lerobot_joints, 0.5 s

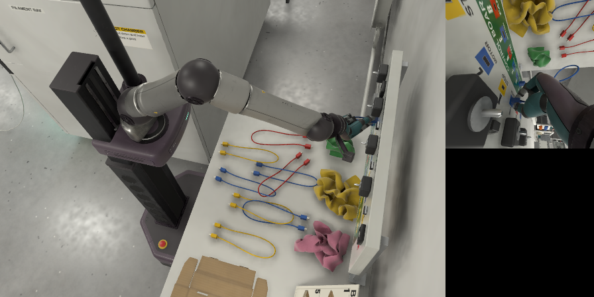R joints 10 50 21 81 -129 -28 -81, 732 171 300, 72 69 -8, -19 8 -98, 1, tips 13 35 125, 17 58 127, 7 45 63, -10 43 56, -22 42 51. Torso joints 806. Base. Camera 635 -531 1276, -27 45 -85, 94 30 -14
{"j1.pos": 9.9, "j2.pos": 50.3, "j3.pos": 20.6, "j4.pos": 80.5, "j5.pos": -128.7, "j6.pos": -28.4, "j7.pos": -80.7, "grip.pos": 1, "thumb_x.pos": 12.9, "thumb_y.pos": 35.4, "thumb_z.pos": 124.6, "index_x.pos": 16.6, "index_y.pos": 57.7, "index_z.pos": 126.5, "middle_x.pos": 6.6, "middle_y.pos": 44.8, "middle_z.pos": 62.5, "ring_x.pos": -10.0, "ring_y.pos": 43.2, "ring_z.pos": 55.6, "little_x.pos": -21.7, "little_y.pos": 41.6, "little_z.pos": 51.4, "t1.pos": 806.3, "forward.pos": 0.0, "left.pos": 0.0, "turn_left.pos": 0.0}

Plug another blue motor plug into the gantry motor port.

{"j1.pos": 9.9, "j2.pos": 50.3, "j3.pos": 20.6, "j4.pos": 80.5, "j5.pos": -128.7, "j6.pos": -28.4, "j7.pos": -80.6, "grip.pos": 16, "thumb_x.pos": 15.1, "thumb_y.pos": 25.7, "thumb_z.pos": 124.7, "index_x.pos": 15.0, "index_y.pos": 68.3, "index_z.pos": 125.3, "middle_x.pos": 6.6, "middle_y.pos": 41.5, "middle_z.pos": 69.2, "ring_x.pos": -9.9, "ring_y.pos": 39.6, "ring_z.pos": 60.1, "little_x.pos": -21.8, "little_y.pos": 39.3, "little_z.pos": 56.8, "t1.pos": 806.4, "forward.pos": -0.1, "left.pos": -0.2, "turn_left.pos": 0.0}
